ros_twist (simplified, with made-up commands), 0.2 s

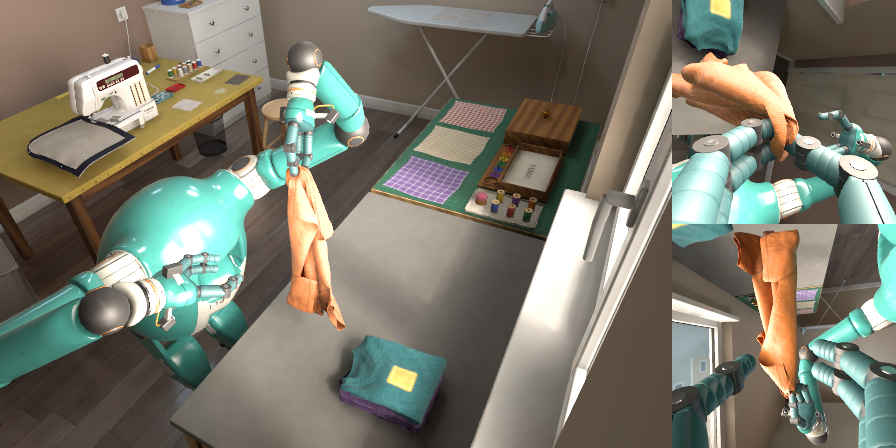R 360 -175 428, 13 91 -38, -99 15 1, 49, tips 0 -34 146, 12 33 147, -12 33 147. L 383 53 530, 23 -63 -74, 16 -72 67, 0, tips 0 5 142, 12 -7 145, -12 -7 145. Base. Camera 905 -628 1066, -42 66 -62, 86 50 -5

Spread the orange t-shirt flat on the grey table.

right_twist: {linear: {x: 0.000, y: 0.000, z: 0.000}, angular: {x: 0.00, y: 0.00, z: 0.00}}
right_gripper: {position: 0.049}
right_thumb: {thumb_x: 0.000, thumb_y: 0.000, thumb_z: 0.000}
right_index: {index_x: 0.000, index_y: 0.000, index_z: 0.000}
right_middle: {middle_x: 0.000, middle_y: 0.000, middle_z: 0.000}
left_twist: {linear: {x: 0.000, y: 0.000, z: 0.000}, angular: {x: 0.00, y: 0.00, z: 0.00}}
left_gripper: {position: 0.000}
left_thumb: {thumb_x: 0.000, thumb_y: 0.000, thumb_z: 0.000}
left_index: {index_x: 0.000, index_y: 0.000, index_z: 0.000}
left_middle: {middle_x: 0.000, middle_y: 0.000, middle_z: 0.000}
cmd_vel: {linear: {x: 0.000, y: 0.000}, angular: {z: 0.00}}
